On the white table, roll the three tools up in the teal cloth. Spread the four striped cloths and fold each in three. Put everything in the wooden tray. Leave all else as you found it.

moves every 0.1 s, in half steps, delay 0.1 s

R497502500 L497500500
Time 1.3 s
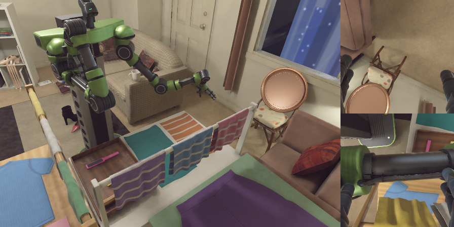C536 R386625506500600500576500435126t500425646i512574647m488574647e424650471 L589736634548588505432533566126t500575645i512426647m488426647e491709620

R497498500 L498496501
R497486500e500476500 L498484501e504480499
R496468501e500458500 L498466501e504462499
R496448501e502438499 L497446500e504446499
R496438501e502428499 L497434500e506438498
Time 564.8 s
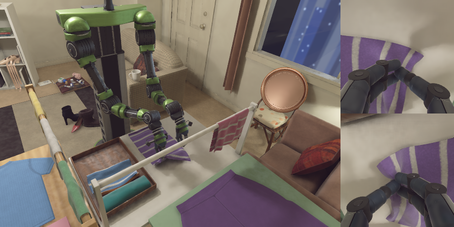C536 R501731460512598484446520582000t500496646i512505647m488505648e415697532 L532731485512598484561480423000t500505644i512497646m488497646e480699585

R510516487507500505500 L508506488507500505500t500505500i500496500m500496500
R512520486509500505500 L510506484507500505500t500511501i500490501m500489501
R512522486508500507500 L510508484507500505500t500506501i500494501m500494501
R512522486508500507500 L512508483507500505500t500509501i500491501m500490501
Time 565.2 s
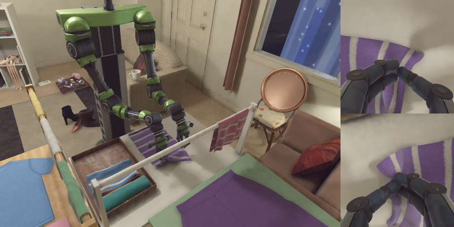C536 R503734458509599488446515582000t500496646i512505647m488505648e419693529 L533732483510599488561484423004t500512645i512491647m488490646e482696581

R512522486508500507500 L512508486507500505500t500504500i500495500m500495500
R512522486509500505500 L513508484507500505500t500506500i500493500m500493500
R512520486509500505500 L513510484507500505500t500503500i500496500m500497500
R510522487508500507500 L514512482508500507500t500505500i500494500m500495500
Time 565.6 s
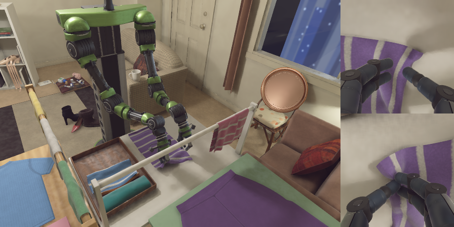C536 R505738456505600493445509583000t500496646i512505647m488505648e423689525 L535733480507599492562489422018t500518645i512484647m488483647e485692576

R508522488507500505500 L514514482508500507500
R510522490507500505500 L512514480508500507500t500505500i500494500m500495500
R510522490507500505500 L512516480508500507500i500496500
R510520490507500505500 L511518478509500505500t500505500i500495500m500495500
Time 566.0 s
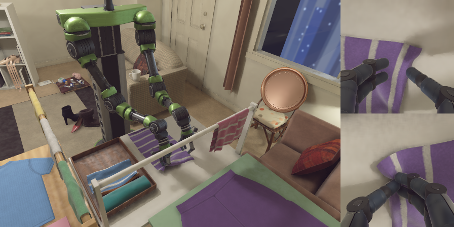C536 R506741453502600497445504583000t500496646i512505647m488505648e426684521 L538736477503600496562495422028t500523645i512478647m488478647e488687571

R508522491508500507500 L512518480509500505500
R507518492507500505500 L509516483508500507500t500504500i500496500m500496500
R503514495505500503500 L508512488
L503508495502500503500
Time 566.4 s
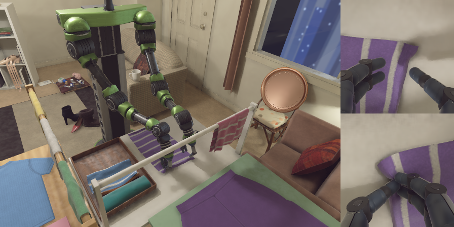C536 R508744452499600501445498583000t500496646i512505647m488505647e430679518 L540738474499600501562501422037t500528645i512473647m488474647e492681565

R500504500 L502504499
hold
hold
hold
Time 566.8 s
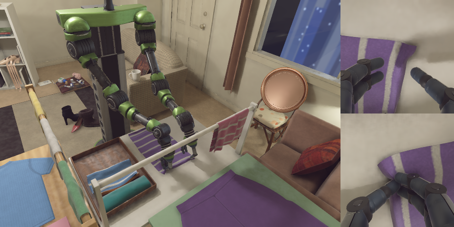C536 R508745452498600502445497583000t500496646i512505647m488505647e431678517 L540739473498600502562502422039t500529645i512472647m488473647e492680564

hold
R498500501
L500500500
hold
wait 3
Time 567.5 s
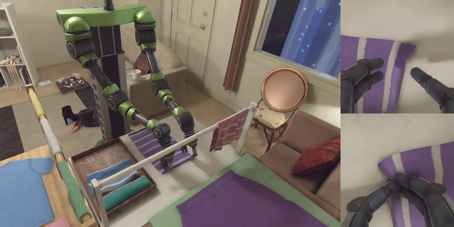C536 R508745452498600502445498583000t500496646i512505647m488505647e431678517 L540739473499600502562502422039t500529645i512472647m488473647e492679564

L498500501
L498502501
L498508501
L497518502
L497526502
L498530504
L498528501
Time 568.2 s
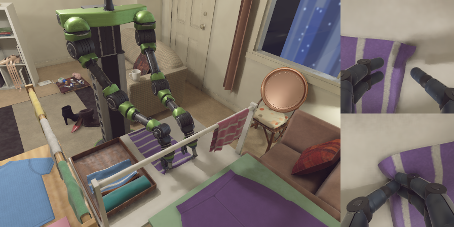C536 R508745452498600502445498583000t500496646i512505647m488505647e431678517 L540742473498600502562502422039t500529645i512472647m488473647e492679564

L498524501
L498520501500500500500
L498516501
hold
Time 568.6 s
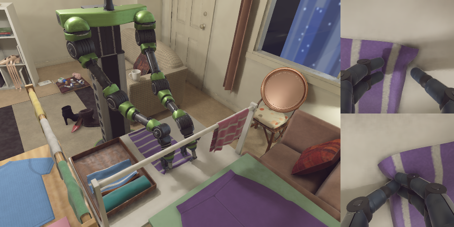C536 R508745452498600502445498583000t500496646i512505647m488505647e431678517 L540746473498600502562503422039t500529645i512472647m488473647e492678563

L498506501
hold
Li500501499
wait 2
Lt500498500i500502500m500503500
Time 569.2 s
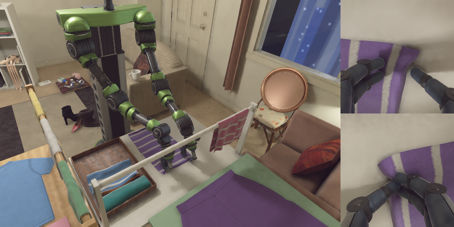C536 R508745452498600502445498583000t500496646i512505647m488505647e431678517 L540746473499600502562502422039t500528645i512473646m488472647e493678563

Lt500496500i500504500m500506499
hold
Lt500496500i500504500m500505500
L498504504t500496500i500504500m500504500
Lt500496500i500504500m500504500
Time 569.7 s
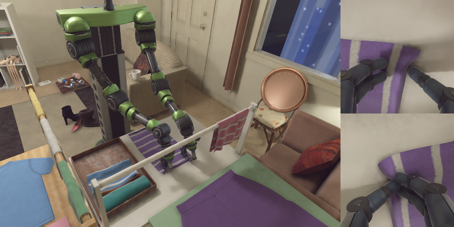C536 R508745452498600502445498583000t500496646i512505647m488505647e431678517 L540746473499600502562502422030t500525645i512477646m488478646e493678563

Lt500496500i500504500m500505500
Lt500496500i500504500m500504500
Lt500496500i500504500m500504500
Lt500496500i500504500m500505500
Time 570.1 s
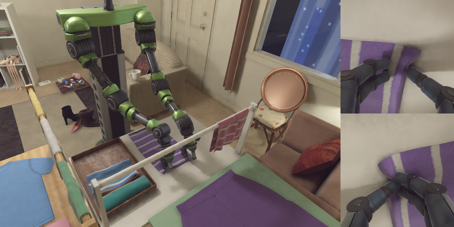C536 R508745452498600502445498583000t500496646i512505647m488505647e431678517 L540746473499600502562502422021t500521645i512482646m488483646e493678563

Lt500496500i500504500
Lt500496500i500504500m500505500
Lt500496500i500504500m500505500
Lt500496500i500504500m500505500
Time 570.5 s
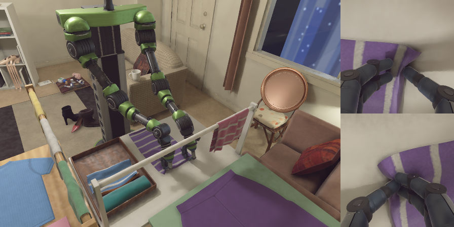C536 R508745452498600502445498583000t500496646i512505647m488505647e431678517 L540746473499600502562502422012t500516645i512486646m488488647e493678563

Lt500496500i500504500m500505500
Lt500496500i500504500m500505500
Lt500496500i500504500m500505500
Lt500496500i500504500m500505500
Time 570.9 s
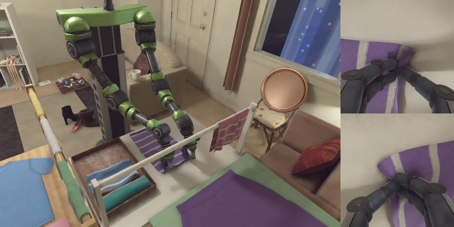C536 R508745452498600502445498583000t500496646i512505647m488505647e431678517 L540746473498600502562502422003t500512645i512491646m488493647e493678563

Lt500495500i500505500m500506500
Lt500494500i500505500m500504500
Lt500499499i500506500m500501499
Li500507499
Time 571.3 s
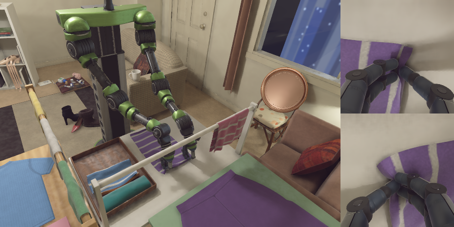C536 R508745452498600502445498583000t500496646i512505647m488505647e431678517 L540746473499600502562502422001t500511647i512493648m488494648e493678563

Lt500490496i500507497m500509497
Lt500482492i500511494m500515494
Lt500475488i500516491m500520491
Lt500476487m500519490
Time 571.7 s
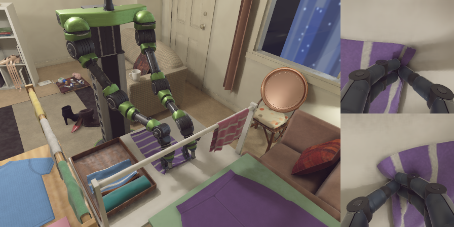C536 R508745452498600502445498583000t500496646i512505647m488505647e431678517 L540746473499600502562502422000t500510646i512496647m488496647e493678563

Lt500477488
Lt500483490m500516491
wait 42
R498498501499502498500 L501498504499500498500
R497494502498502497500 L499494506498500497500
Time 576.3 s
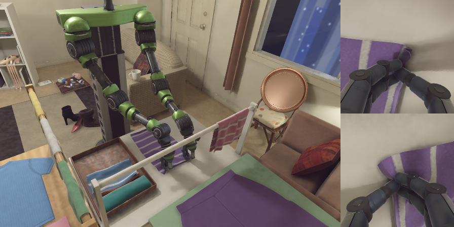C536 R508745452498600502445498583000t500496646i512505647m488505647e431678517 L540746473498600502562502422000t500504644i512498646m488498646e492678563

R495488504493500495500 L498484507493500495500
R492480506492500493500 L496474508492500493500i500513493
R489474509489500493500 L494466512491500492500
R487468513488500492500 L490462516490500490500
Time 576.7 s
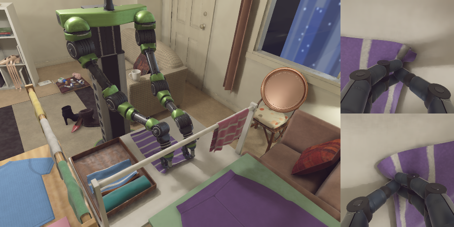C536 R508743452501600499445502584000t500496646i512505647m488505648e429681519 L540744473501600498562498422000t500504643i512499645m488499646e491682566

R482462519485500491500 L485456522486500488500
R477458526484500490500 L483454526484500487500
R480466523488500492500 L485464522
L490480516493500495500
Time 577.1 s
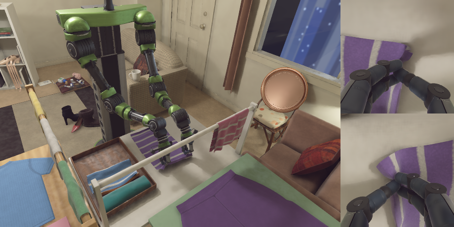C536 R505736455507599490445512583000t500496646i512505647m488505648e421691526 L537736477508599490561487422000t500503643i512499645m488500646e486691575

L495492507
hold
Lm500512492
hold
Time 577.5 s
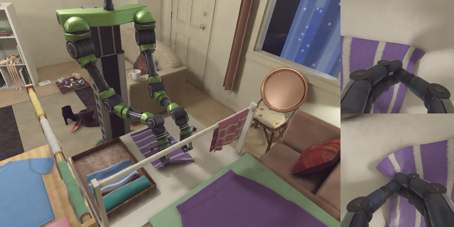C536 R505735455508599489446513583000t500496646i512505647m488505648e421691527 L537735477508599489561487422000t500503643i512499645m488500645e485692576

Lm500512493
L498500501t500486493i500511494m500511494
R500504500 L499502498t500495497i500504497m500504497
R502506496501500502500 L502502496501500502500t500507502i500492501m500492501
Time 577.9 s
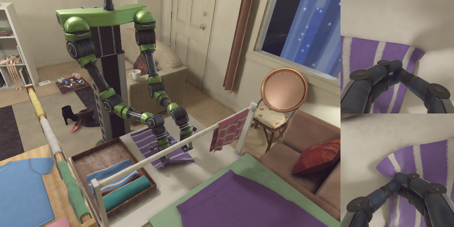C536 R505735456508599489445513583000t500496646i512505647m488505648e421691527 L537735477508599489561487422000t500503643i512498645m488498645e485692576

R505508493504500502500 L503502495502500503500t500512503i500489502m500488502
R507510492 L505502493505500503500t500512503i500489502m500488502
R507512492505500503500 L505504493t500509501i500491501m500491501
R507512492 L504504492505500503500t500507500i500493500m500493500
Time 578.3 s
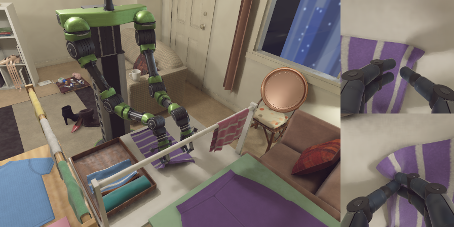C536 R506737454507599491445511583000t500496646i512505647m488505647e422689525 L538735476507599491562489422011t500515645i512487647m488486647e487690573

R507512489505500503500 L504504492
R507514489 L504506492505500503500t500505500i500494500m500495500
R507512489505500503500 L505506493i500496500
R507514492 L507506492505500503500t500505500i500495500m500495500
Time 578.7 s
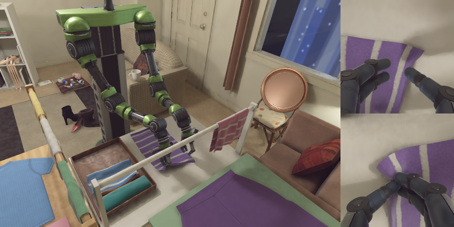C536 R507739453505600494445508583000t500496646i512505647m488505647e425686523 L539736475505600494562492422023t500521645i512480647m488481647e488687571

R508514491505500503500 L507506492
R508514491505500503500 L505508491505500503500t500505500i500495500m500495500
R508514491505500503500 L505508491505500503500
R508514491505500503500 L505510491507500505500t500505500i500495500m500495500
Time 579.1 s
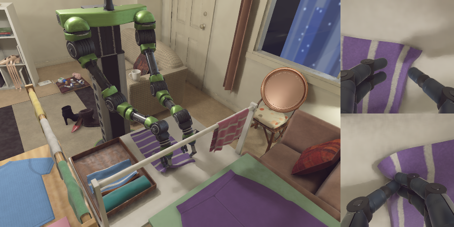C536 R508741451503600497445504583000t500496646i512505647m488505647e428682520 L540737473503600497562496422033t500526645i512476647m488476647e490684568

R508516491505500503500 L505508491
R508516488505500503500 L504510492504500505500t500505500i500494500m500494500
R507516489504500505500 L505512491504500505500
R507514489504500505500 L504514492507500505500t500504500i500496500m500496500
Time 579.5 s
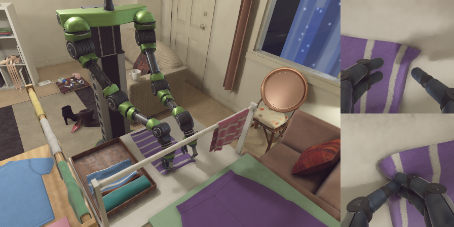C536 R510743449500600500445500583000t500496646i512505647m488505647e432677517 L541739472500600500562500421044t500531645i512470647m488470647e492680564

R505512493504500505500 L505510493
R505510496 L502508496
R500506500
hold
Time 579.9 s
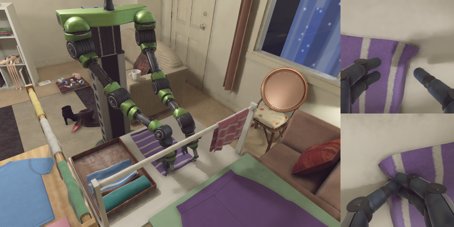C536 R511745448498600502445498583000t500496646i512505647m488505647e435672514 L541740471499600502562502421048t500534645i512468647m488468647e493676561

hold
hold
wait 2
L498506504
R498500501 L497510505
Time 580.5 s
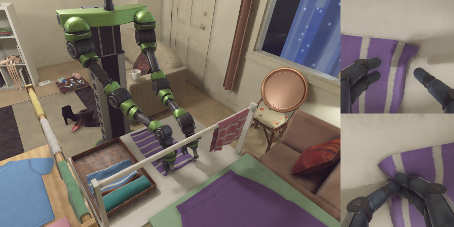C536 R511745448498600502445498583000t500496646i512505647m488505647e435672514 L541740471499600502562502421048t500534645i512468647m488468647e493676561

L493518508
L492520506
L494522505
L495522504
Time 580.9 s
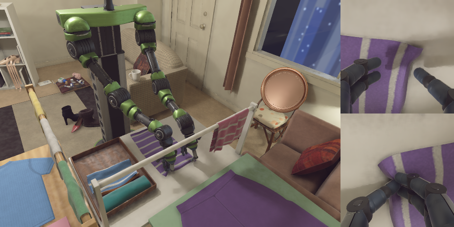C536 R511745448498600502445498583000t500496646i512505647m488505647e435672514 L541743471499600502562502421048t500534645i512468647m488468647e493677562

L497518502
L498516501
L498512501
hold
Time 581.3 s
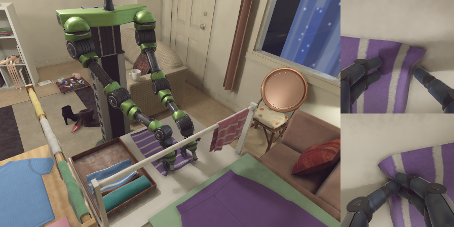C536 R511745448498600502445498583000t500496646i512505647m488505647e435672514 L540746471499600502562502421048t500534645i512468647m488468647e493676562

hold
L500504503
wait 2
L498504504t500498500i500503499m500503499
Lt500492499i500507499m500507499
L497504505t500485496i500512497m500512497
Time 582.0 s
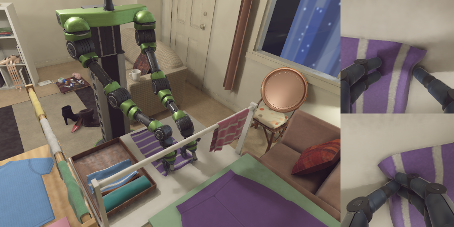C536 R511745448498600502445498583000t500496646i512505647m488505647e435672514 L540746471499600502562502421044t500532645i512470646m488470646e493676562

L495504507t500484496i500512497m500512497
L495502507t500482495i500515497m500515497
Lt500486495i500513497m500513497
L497498505t500489497i500511498m500511498
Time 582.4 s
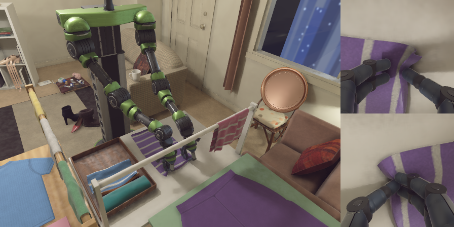C536 R511745448498600502445498583000t500496646i512505647m488505647e435672514 L540747472499600502562502421007t500511640i512487643m488486643e493677563

Lt500495499i500507499m500507499
L497500505t500514507i500490504m500490504
L497500505t500513507i500491505m500491505
L495500507
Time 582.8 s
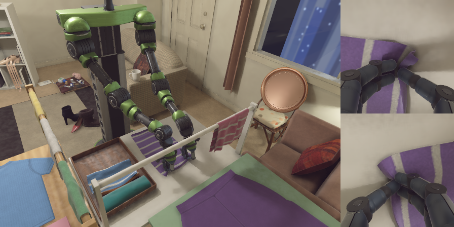C536 R511745448498600502445498583000t500496646i512505647m488505647e435672514 L540746473499600502562502421014t500516644i512485645m488484645e492678563

Lt500501502i500500501m500500501
L494504505t500495499i500505499m500505499
L495504504t500486495i500511496m500511496
L495504507t500480491i500516494m500516494
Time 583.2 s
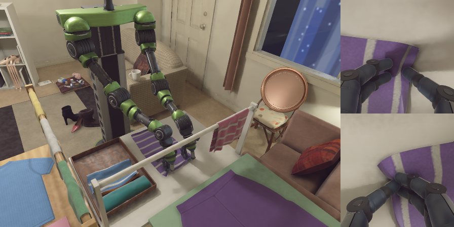C536 R511745448498600502445498583000t500496646i512505647m488505647e435672514 L539746473499600502562502421007t500512643i512488645m488488645e492679564

Li500513495m500513495
L497500505t500490496i500509497m500509497
L497500505
L497500505i500508497m500508497
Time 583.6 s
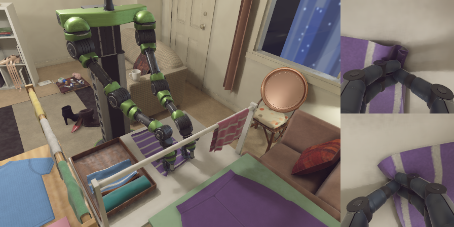C536 R511745448498600502445498583000t500496646i512505647m488505647e435672514 L539746474499600502562502421000t500502640i512496643m488496643e491680565

L497500505t500492496
Lt500491496i500509497m500509497
hold
hold
